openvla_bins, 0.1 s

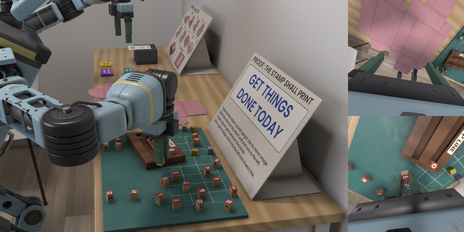R -33 109 1093, 1 91 42, 47 -37 80, 17. L -184 -291 1477, -1 91 41, 42 38 -83, 110. Base. Camera 620, 1 -91 -41

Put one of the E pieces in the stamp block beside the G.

129 124 131 128 99 115 34 128 128 128 128 128 128 255 128 128 128
